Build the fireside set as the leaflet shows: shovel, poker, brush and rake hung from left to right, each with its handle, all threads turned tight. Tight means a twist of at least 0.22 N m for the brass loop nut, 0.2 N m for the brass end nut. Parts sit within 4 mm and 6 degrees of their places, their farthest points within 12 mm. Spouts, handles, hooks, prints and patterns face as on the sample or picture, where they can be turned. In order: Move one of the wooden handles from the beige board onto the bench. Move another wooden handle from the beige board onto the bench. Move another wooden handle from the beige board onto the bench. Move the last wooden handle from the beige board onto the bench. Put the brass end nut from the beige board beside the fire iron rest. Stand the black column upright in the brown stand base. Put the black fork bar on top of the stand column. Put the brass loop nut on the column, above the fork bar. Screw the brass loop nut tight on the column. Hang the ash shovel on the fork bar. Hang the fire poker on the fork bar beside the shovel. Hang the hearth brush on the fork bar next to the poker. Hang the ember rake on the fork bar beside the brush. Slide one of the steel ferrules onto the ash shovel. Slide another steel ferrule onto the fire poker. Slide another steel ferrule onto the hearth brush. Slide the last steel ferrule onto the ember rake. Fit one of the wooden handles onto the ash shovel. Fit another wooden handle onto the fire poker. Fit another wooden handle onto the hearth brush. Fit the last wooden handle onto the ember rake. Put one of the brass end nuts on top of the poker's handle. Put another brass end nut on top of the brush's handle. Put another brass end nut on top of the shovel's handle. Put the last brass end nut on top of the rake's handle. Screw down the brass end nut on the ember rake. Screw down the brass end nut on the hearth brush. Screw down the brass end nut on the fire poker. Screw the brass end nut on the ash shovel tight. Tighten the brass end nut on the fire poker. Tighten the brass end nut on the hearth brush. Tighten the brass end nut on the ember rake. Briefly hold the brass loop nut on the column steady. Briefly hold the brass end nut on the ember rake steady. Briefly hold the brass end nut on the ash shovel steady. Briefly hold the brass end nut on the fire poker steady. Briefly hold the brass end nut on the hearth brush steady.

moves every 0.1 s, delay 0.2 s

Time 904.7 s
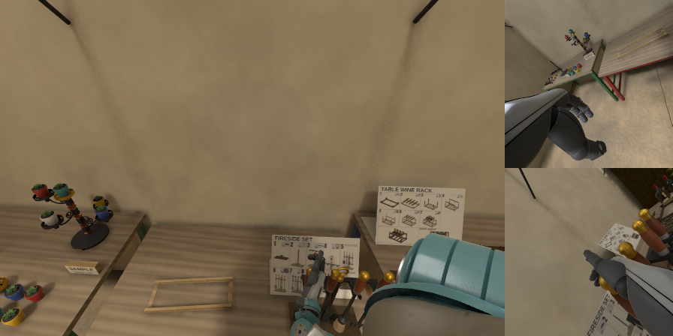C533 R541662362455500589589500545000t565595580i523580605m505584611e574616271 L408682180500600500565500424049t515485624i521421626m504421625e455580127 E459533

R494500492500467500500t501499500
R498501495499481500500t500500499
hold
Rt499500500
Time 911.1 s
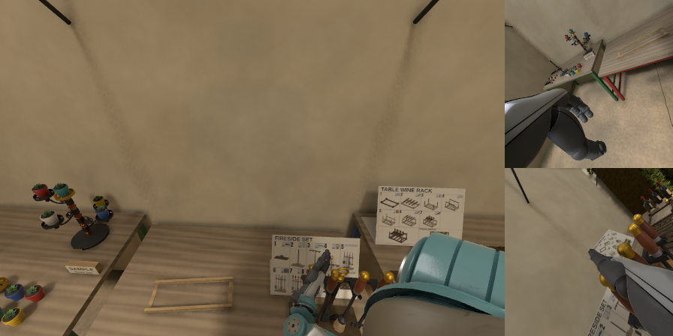C533 R544662364472501596596500528026t559603574i526637603m504650605e568618273 L408682180500600500565500424049t515485624i521421626m504421625e456580127 E459533

Rt504496504i497450506m500452511
Rt504495504i498457498m500449500
Ri499474492m500464491
Rt502497502
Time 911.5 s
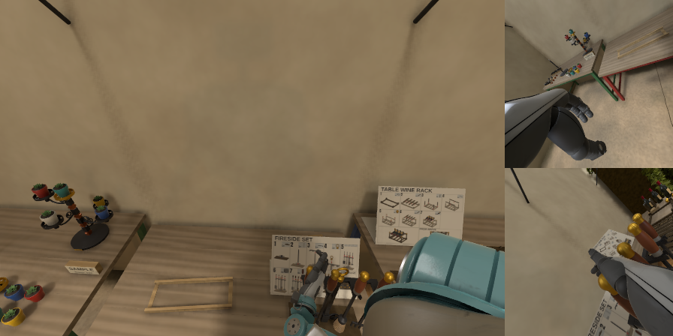C533 R544662364471500596596500529000t561601576i524597612m505610620e568618273 L408682180500600500565500424049t515485624i521421626m504421625e456580127 E459533

Rt503497501
Rt502497503
Rt501497503
hold
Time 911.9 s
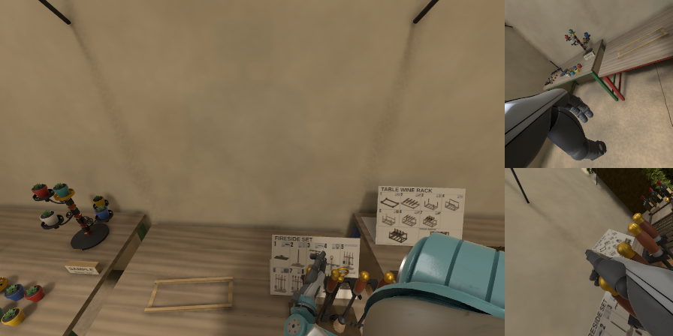C533 R544662364471500596596500529000t564597578i523581605m505585611e568618273 L408682180500600500565500424049t515485624i521421626m504421625e456580127 E459533

hold
hold
hold
R499492497
